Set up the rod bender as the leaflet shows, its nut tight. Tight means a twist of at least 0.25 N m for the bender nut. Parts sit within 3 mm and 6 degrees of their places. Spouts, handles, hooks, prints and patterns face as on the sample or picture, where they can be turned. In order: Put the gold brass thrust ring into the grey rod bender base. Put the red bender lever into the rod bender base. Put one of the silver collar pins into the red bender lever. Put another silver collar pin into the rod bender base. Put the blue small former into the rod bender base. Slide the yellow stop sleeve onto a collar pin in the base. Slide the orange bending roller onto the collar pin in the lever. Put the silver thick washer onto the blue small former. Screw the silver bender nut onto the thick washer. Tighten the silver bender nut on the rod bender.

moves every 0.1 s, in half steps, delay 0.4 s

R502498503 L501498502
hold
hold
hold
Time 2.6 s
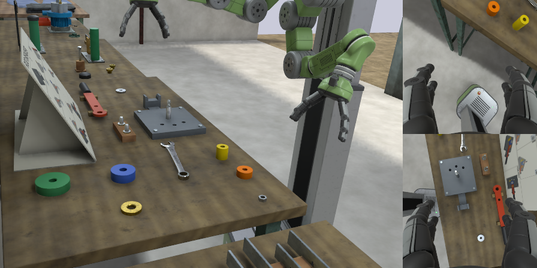C523 R455565613507593463403498475126t518426647i518574647m482574647r482426647e515536668 L589609532463588471420486559126t518574647i518426647m482426647r482574647e592585618

R503498501
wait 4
Lt500499500i500501500m500501500r500499500
R505500504501492502500t500506500i500494500m500494500r500506500 L497500502500508500500t500494500i500506500m500506500r500494500
R506502506503484501500t500512500i500489500m500489500r500511500 L487502501501518497500t500488500i500512500m500512500r500488500
R507506508507470501500i500489500m500489500r500511500 L474504498502532495500t500488500i500512500m500512500r500488500
R508508510509456504500t500509499i500489499m500489499r500511499 L460508497503546494500t500491500i500511500m500511500r500489500
R509508511511444508500t500506500i500489500m500489500r500511500e492464486 L451510498503558494500t500494500i500511500m500511500r500489500e511498478
R510510513511438508500t500506500i500489500m500489500r500511500 L443508497502564492500t500495500i500511500m500511500r500489500
R510510513509436509500t500506500i500488500m500488500r500512500 L442506495502568492500t500495500i500511500m500511500r500489500
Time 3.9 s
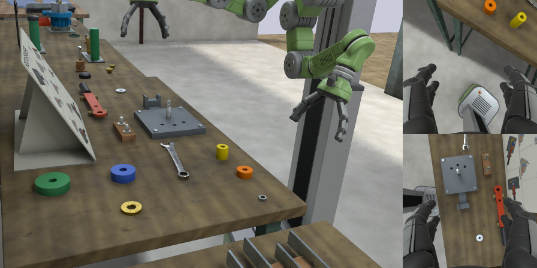C523 R455566614510593466406498466115t518435647i518566647m482566647r482434647e514533667 L586609532462589475426487566115t518565647i518435647m482435647r482565647e593585615

R510512513508434510500t500506500i500489500m500489500r500511500 L442508498501568490500t500494499i500511498m500511498r500489498
R510510513507434508500t500507500i500489500m500489500r500511500e495504482 L444506502500568491500t500493500i500511494m500511494r500489494
R508508514505434509500t500508500i500488500m500488500r500512500 L442504503498566492500t500492500i500512489m500512489r500488489
R507510512502434508500t500509500i500495500m500495500r500505500 L440504504498566492500t500491499i500511487m500511487r500489487
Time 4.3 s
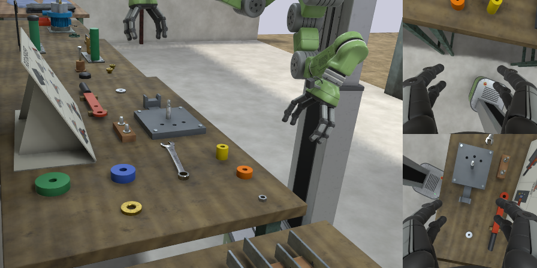C523 R457568616518596479429498430094t518443647i518553647m482553647r482447647e513524664 L575612532461592495461489592093t518557647i518448647m482448647r482552647e596582605

R507510512501434506500t500509500i500495500m500495500r500505500 L443502504496566493500t500491495i500504493m500504493r500496493
R506508510500434504500t500509500 L446500505494566494500t500491492i500503495m500503495r500497495
R504506511500434504500t500499500e500522488 L445500508493568495500t500491489
R504506511500434504500t500507499i500485497m500485497r500515497e499528489 L445500508493568495500t500495493e486492483
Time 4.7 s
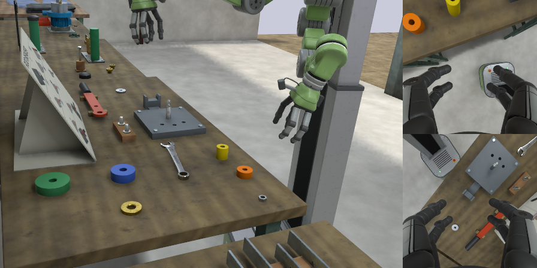C523 R458571619518598493471498404072t518452647i518540647m482540647r482460647e513523661 L562614532470595513511490599070t518548647i518463639m482463639r482537639e595578595

R504508511501434502500t500502500i500499500m500499500r500501500 L445498508493566495500t500497495
R503504510502434499500t500507499i500493499m500493499r500507499e501504490 L446496510494566497500t500498496
R502506508502434499500t500501500i500506501m500506501r500494501e499508489 L447494511492566498500t500497500i500504498m500504498r500496498e482494487
R502506508501432497500t500501500 L447492511491568500500t500500501i500500499m500500499r500500499
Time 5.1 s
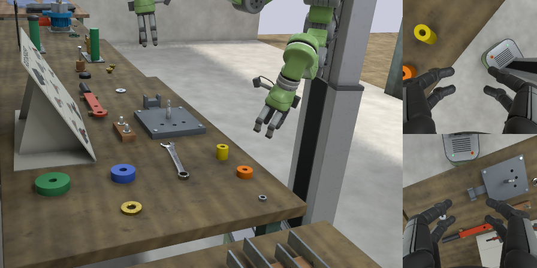C523 R459573621516599502521498402062t518459647i518537647m482537647r482463647e514525660 L549615533484597521559492581053t518536637i518467632m482467632r482533632e589573588

R500502509503434496500e501498490 L448492513491566500500t500499500i500501500m500501500r500499500
R502504508505434497500i500503500m500503500r500497500e501510486 L449492515492566502500t500499498i500498501m500498501r500502501
R501502506507434496500e506504485 L450490514492568502500t500499497
R499500507508434498500e506500485 L451488516492568502500i500499500m500499500r500501500
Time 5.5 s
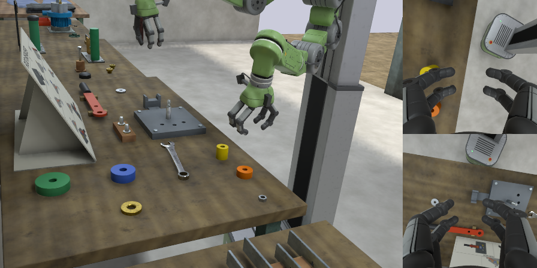C523 R458575623513599510566499425052t518464646i518532646m482532646r482468646e515524658 L537614535498598520590493542048t518533634i518469631m482469631r482531631e582570583

R499502507511434499500e510508485 L451488518493568504500e481498499
R500502504513434499500 L452486517494568506500e472492499
R500500504513436499500e516518487 L452482517496568505500e473490501
R500500504514436501500 L455482518496568505500e474492503
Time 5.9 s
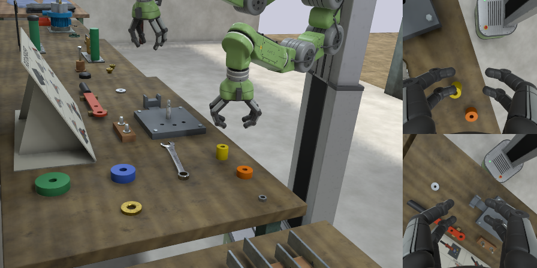C523 R458575624509598520594499466056t518464646i518536646m482536646r482464646e516525655 L526613537506599512600495492049t518532632i518468632m482468632r482532632e575569582

R498502505516436505500 L456482520497568506500e477490504
R497500504516436507500 L456480520498568508500e479486503
R497500504517436509500e533554502 L457480522498568508500e480484505
R497498504516438512500e518538499 L457478522498568505500e478488501
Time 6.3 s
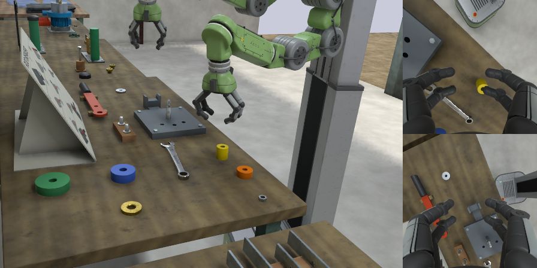C523 R457576625497595531599499514056t518464646i518536646m482536646r482464646e520529652 L515610540508600505583496444049t518533632i518468632m482468632r482532632e569567582

R496498505517438514500 L459478521498568505500e475488500
R495498503515436519500 L461478517501562506500e478486498
R496502505513438520500e530542517 L466482517501554506500e480488497
R494498506510440522500 L477486513500540504500
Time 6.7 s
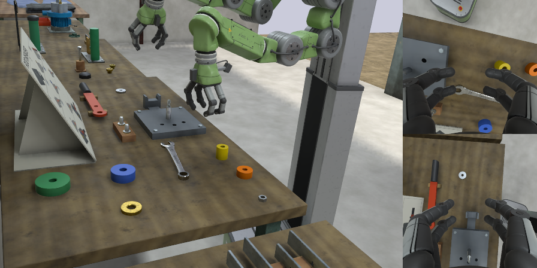C523 R455576625475590535581499559056t518464646i518536646m482536646r482464646e528537654 L505606544504600500544498410049t518533632i518468632m482467632r482532632e565564583

R494498506506440524500 L487492510501524502500
R496500505505444522500 L497494506501510502500
R493498504505452520500 L500496504501504502500
R496500505502468515500
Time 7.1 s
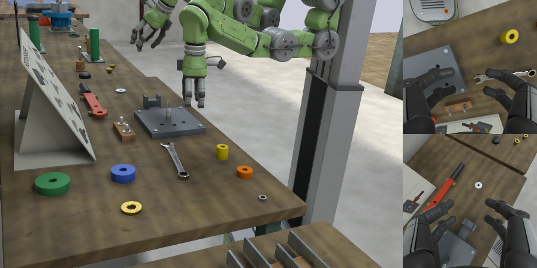C523 R452575625448581526545499589056t518464646i518536646m482536646r482464646e540548661 L496602547501600499501499400049t518533632i518467632m482467632r482532632e561561583

R497500504500480509500
R499498503500490504500
Re491544491
hold
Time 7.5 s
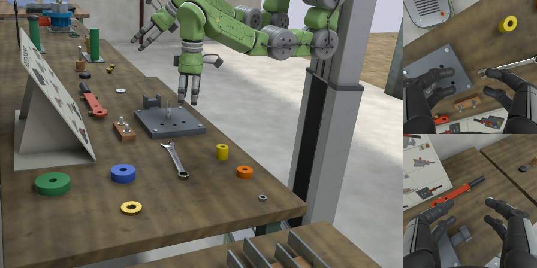C523 R450575625430571505507500600056t518464646i518536646m482536646r482464646e548559671 L495601548500600500493500400049t518533632i518468632m482467632r482532632e560561583

hold
hold
hold
R505498504 L505496504
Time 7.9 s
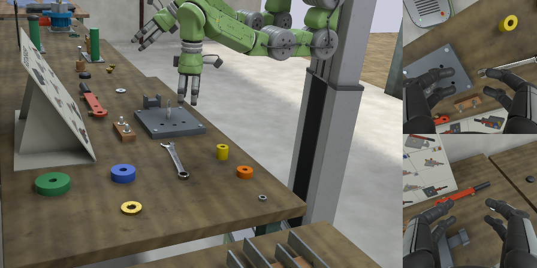C523 R450575625428569501501500600056t518464646i518536646m482536646r482464646e549560672 L495602548500600500493500400049t518533632i518468632m482467632r482532632e561561583

hold
Re488540491
R502498503 L502498503
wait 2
B504504502
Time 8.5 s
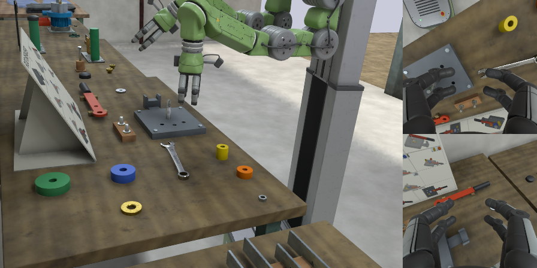C523 R450575625428569501501500600056t518464646i518536646m482536646r482464646e549560672 L495601548500600500493500400049t518533632i518468632m482467632r482532632e561561583

B511511507
B519520513
B527528518
B534535522
B539540525
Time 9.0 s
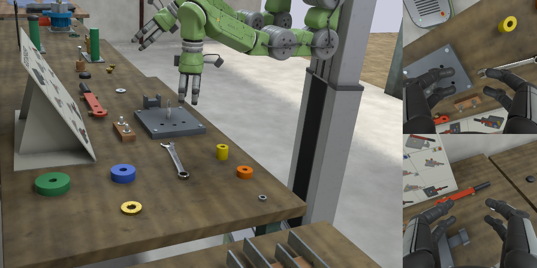C523 R449574623427569500500500600056t518464646i518536646m482536646r482464646e547560669 L495600546500600500494499400049t518533632i518467632m482467632r482532632e560561580

B542544528
B545546530
B544546529
B543545529
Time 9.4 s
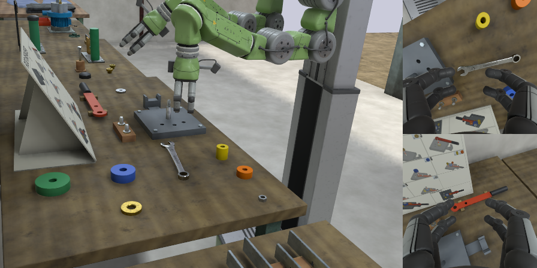C523 R440575595428569495493500600056t518464646i518536646m482536646r482464646e535560649 L491601521500600500500500400049t518533632i518467632m482467632r482532632e553561561

B541543527
B537539525
B532533521
B525526517
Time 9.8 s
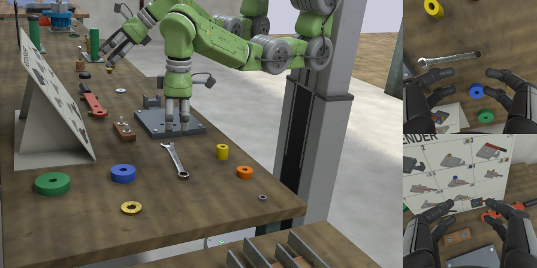C523 R430575556429569489484500599056t518464646i518536646m482536646r482464646e521560619 L488602488500600500509500400049t518533632i518467632m482467632r482532632e547561533

R503496510498500501500 B518518511
B510509506
hold
hold
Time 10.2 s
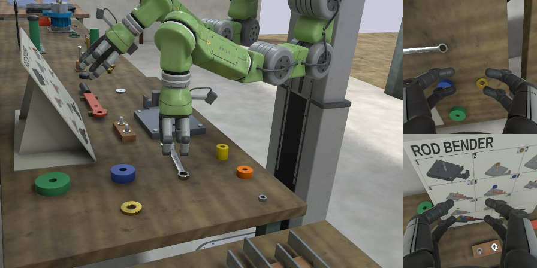C523 R426575526429569485478499598056t518464646i518536646m482536646r482464646e512560596 L487602462500600501516501401049t518533632i518467632m482467632r482532632e544561512

hold
hold
hold
hold
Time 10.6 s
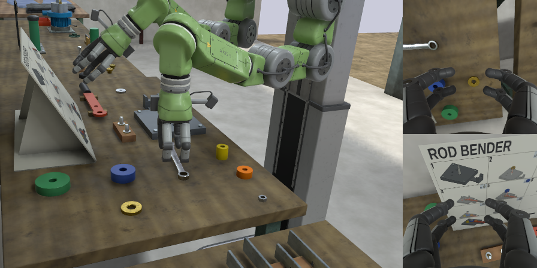C523 R425575523429569483477500597056t518464646i518536646m482536646r482464646e511560593 L488601460500600500517500401049t518533632i518467632m482467632r482532632e543560509

hold
hold
hold
hold
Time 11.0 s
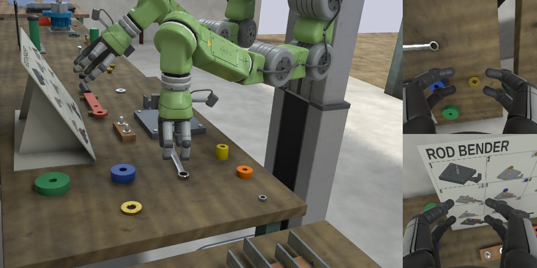C523 R425575523429569483477500597056t518464646i518536646m482536646r482464646e511560592 L488601459500600500517500401049t518533632i518467632m482467632r482532632e543561508

L495504498500498500500
L485514494500494500500
L471526489500488500500
L457538485500484500500
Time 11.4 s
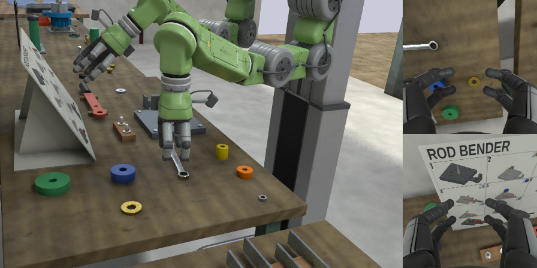C523 R425575523429569483477500597056t518464646i518536646m482536646r482464646e511560593 L488601459500600500517500401049t518533632i518467632m482467632r482532632e543561509

L445548480498480501500
L438554480498478501500
L442558482498478501500
L452560483497482502500
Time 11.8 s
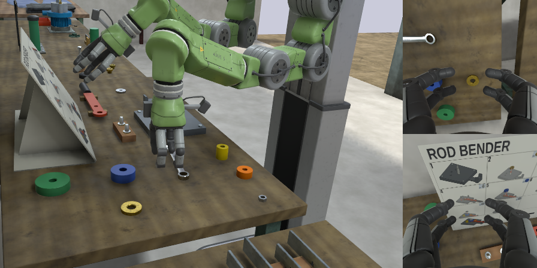C523 R425575523429569483477500597056t518464646i518536646m482536646r482464646e511560592 L482607456500600501525501403049t518533632i518467632m482467632r482532632e538562505

L471556489497488504500
L486548496
L497536502
L502524503
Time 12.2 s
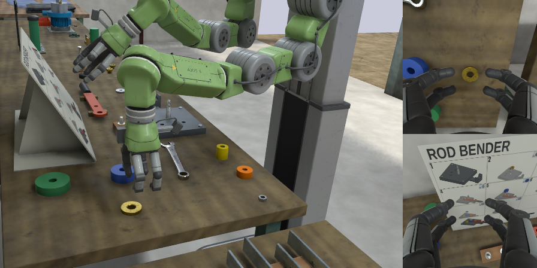C523 R425575523429569483477500597056t518464646i518536646m482536646r482464646e511560593 L469620452501600500539500408049t518533632i518467632m482467632r482532632e529564500

L502512503
hold
hold
hold
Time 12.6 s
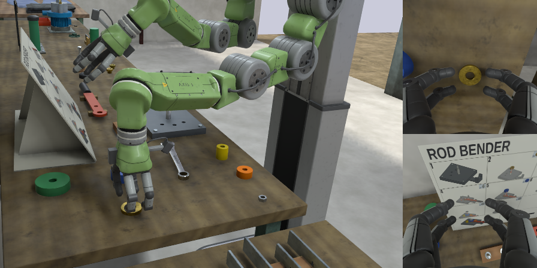C523 R425575523429569483477500597056t518464646i518536646m482536646r482464646e511560593 L467629451500600500541500409049t518533632i518467632m482467632r482532632e528567499

L501506502
L501516502
L501518502
L501514502
L501506502500498500500
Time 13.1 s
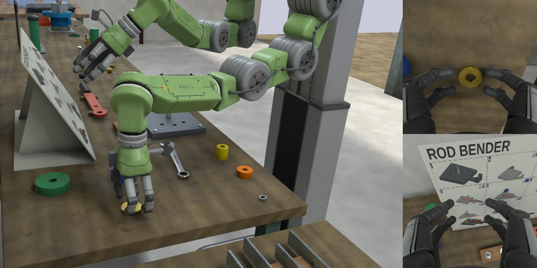C523 R425575523429569483477500597056t518464646i518536646m482536646r482464646e511560592 L467630451500600500541500409049t518533632i518467632m482467632r482532632e528567499

L502502503
hold
hold
Lt500495499i500505499m500505499r500495499
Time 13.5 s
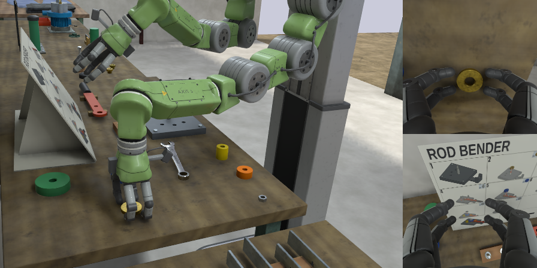C523 R425575523429569483477500597056t518464646i518536646m482536646r482464646e511560592 L467633451500600500542500409049t518533632i518468631m482468631r482532631e528568499

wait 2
Lt500496500i500505500m500505500r500495500
Lt500494500i500505500m500505500r500495500
Lt500495500m500505500
Li500505500m500505500r500495500
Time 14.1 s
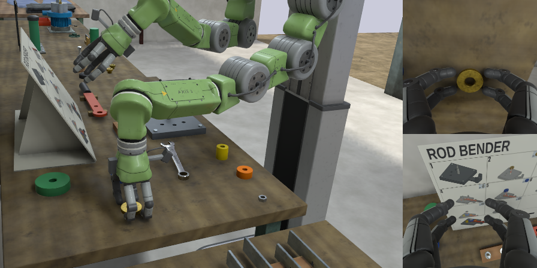C523 R425575523429569483477500597056t518464646i518536646m482536646r482464646e511560592 L467633451500600500542500409041t518529631i518471630m482471630r482529630e528568499

Li500505500m500505500r500495500
Lt500503500m500499500r500500501
Lt500501499i500503499m500503499r500497499
Lt500497498i500506497m500507497r500493497
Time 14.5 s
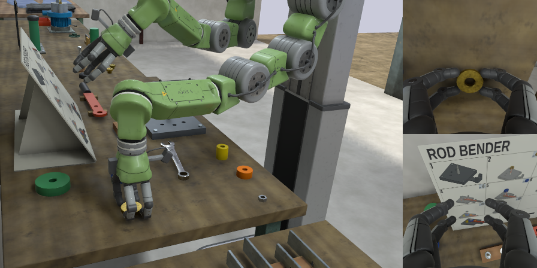C523 R425575523429569483477500597056t518464646i518536646m482536646r482464646e511560592 L467633451500600500542500409031t518523631i518476630m482476630r482524630e528568499

Lt500494497i500510495m500511495r500489495
hold
hold
R499500507499508498500 Li500508496
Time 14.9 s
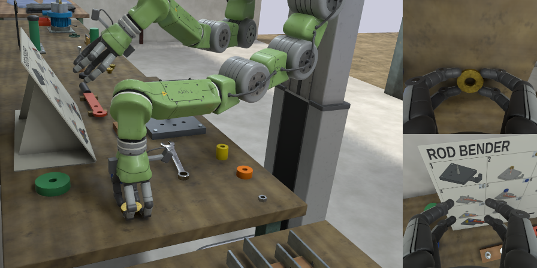C523 R425575523429569483477500597056t518464646i518536646m482536646r482464646e511560592 L467633451500600500542500409030t518525630i518478631m482477630r482523631e528568499

R499504514501518497500 Li500508497m500508497
R497510523502532495500
R494516531501546490500 L501496502
R489518538499558489500 L502486503
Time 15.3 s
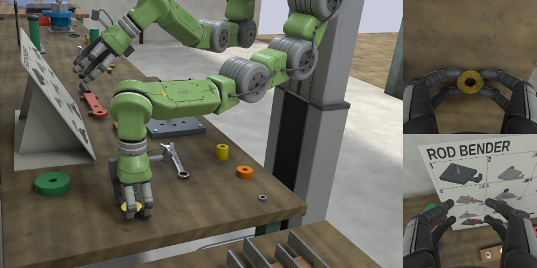C523 R425575523429569484478500597056t518464646i518536646m482536646r482464646e510560592 L467634451500600500542500409028t518524630i518480630m482479629r482523630e528568499

R487520542498564488500 L502472508
R489520545498566488500 L502458529
R489520545496566489500 L506448552
R490520547493566488500 L508444576
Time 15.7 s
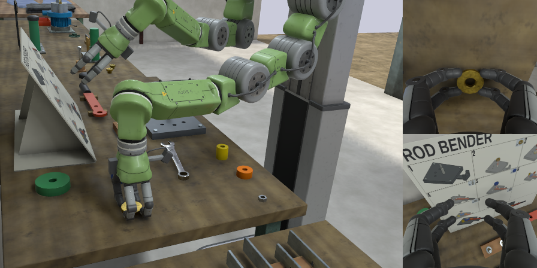C523 R424578528432573504506500600056t518464646i518536646m482536646r482464646e507556586 L467633451500600500542500409028t518524630i518480630m482479629r482523630e528568499

R488520548491566489500e445472471 L510448593
R488520548491566491500e444478478 L511456602e524502551
R488520548492566493500 L512460603
R490522547490566494500 L512468603
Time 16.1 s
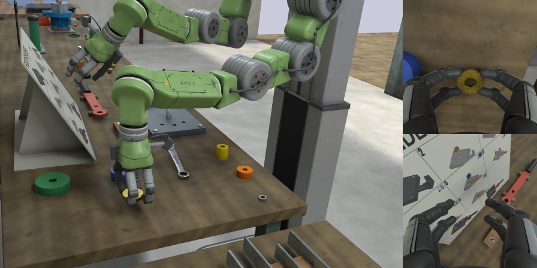C523 R421583538448579533553500585056t518464646i518536646m482536646r482464646e498548579 L468624458499600500542500409028t518524630i518480630m482479629r482523630e531567506

R490520547488566495500 L511470606
R489520550486568496500 L510474609502500499500
R489518550487566498500 L511478611
R489518550488566500500 L511482611e523500537
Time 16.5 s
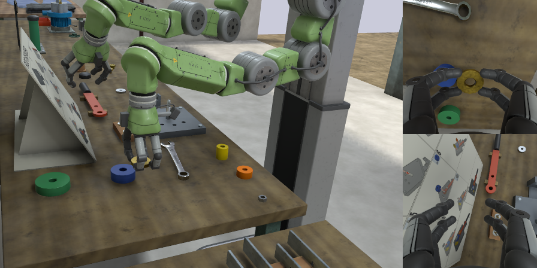C523 R419588549474584547588500548056t518464646i518536646m482536646r482464646e486543576 L470615479499600499542499409028t518524630i518480630m482479629r482523630e538567517

R492518551489566501500e472498516 L513486610e519510535
R492518551488566502500e464508538 L513490610
R492516551489566504500e469512543 L513490610
R494518551490566506500e483506523 L513492610e508508527
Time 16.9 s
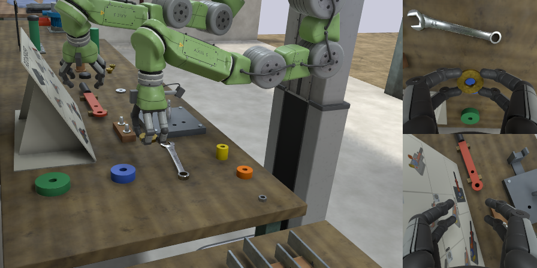C523 R417593558501589546600500499056t518464646i518536646m482536646r482464646e475540580 L472610502499600499542499409028t518523630i518480630m482479629r482523630e545566527

R494518551491566505500 L513492610
R494516551492568507500e488508527 L513492610e501506527
R495514549493566508500e493498524 L513490610e496502525
R496516550493566508500 L513490610e494498526
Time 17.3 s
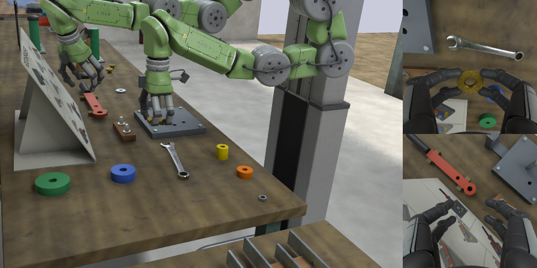C523 R415597569519592534587500450056t518464646i518536646m482536646r482464646e469541589 L474608525499600499542499409028t518523630i518480630m482479629r482523630e549567534

R497516552494568510500 L514490607e492492527
R499516551497568511500 L513494605
R498514549499566510500 L514496602m500507499
R497514548500566509500 L512506587
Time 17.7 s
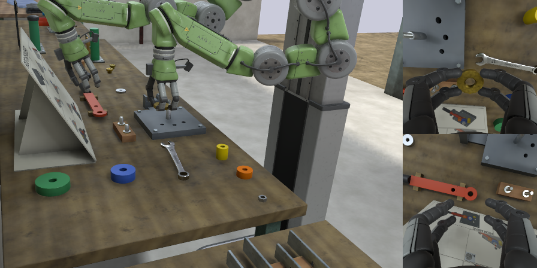C523 R413601579527595516551500414056t518464646i518536646m482536646r482464646e468544600 L476606549499600499542499409028t518523630i518480630m482479629r482523630e549567540

R499516547500568509500e519540538 L509516566
R500516546503566510500e524534535 L506522536e496504509
R500516546503566510500e525530532 L505522513m500508497
R500516546505568509500 L504512503
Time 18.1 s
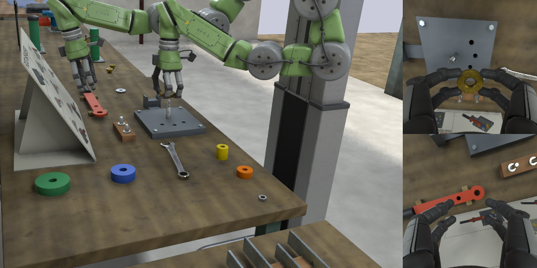C523 R412605590524597500502500400056t518464646i518536646m482536646r482464646e472556610 L479605572499600499542499409028t518523630i518480630m482479630r482522630e547566546

R499518547507568508500e521530525
R498522545507566508500e511510512 Le494510501
R499528544507566508500
R501536538507558505500 L502498499
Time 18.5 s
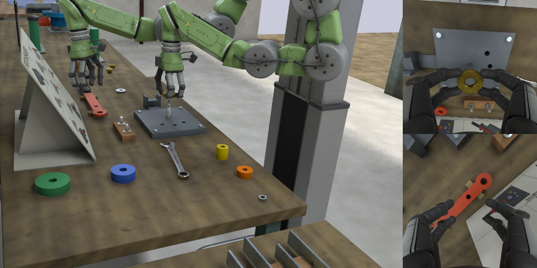C523 R411609600515599492453500412056t518464646i518536646m482536646r482464646e477563617 L479610579500600499542499409028t518523629i518479630m482478630r482522630e547567548

R500538530506546503500
R500534516504526503500
R501528506501510502500
R503514501
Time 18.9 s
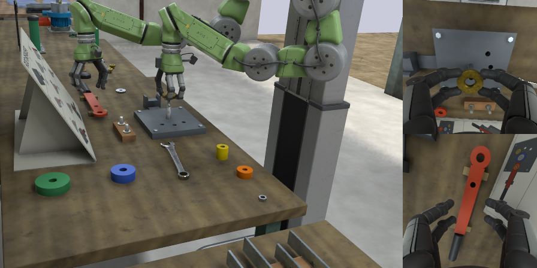C523 R410615610505600492417500445056t518464646i518536646m482536646r482464646e482569622 L479610579500600499542500409028t518523629i518480630m482478630r482522630e547568548

hold
hold
hold
R503498498
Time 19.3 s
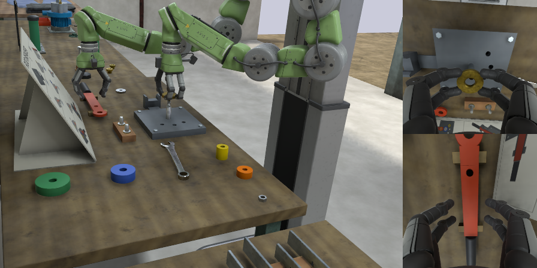C523 R409622613503600493408500460056t518464646i518536646m482536646r482464646e483574623 L479610579500600500542500409028t518523629i518480630m482478630r482522630e547568548

R504498495 L504500495
R504498495
hold
R503498498
hold
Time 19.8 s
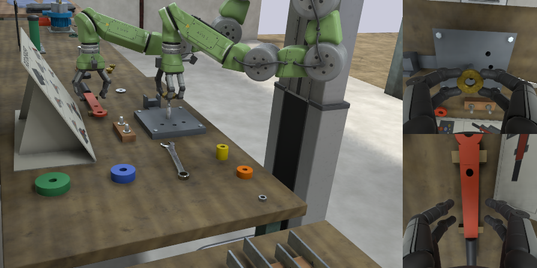C523 R409623613503600493408500460056t518464646i518536646m482536646r482464646e483574622 L479610579500600500542500409028t518523629i518480630m482478630r482522630e547568548

hold
L502504499
L501510497
L503518496
L503524498
L503526498
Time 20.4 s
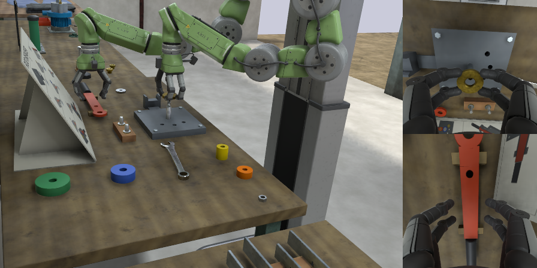C523 R409623613503600493408500460056t518464646i518536646m482536646r482464646e484574622 L479610579500600500542500409028t518523629i518480630m482478630r482522630e547569547

L502528499
L502528499
L502526499
L503528498
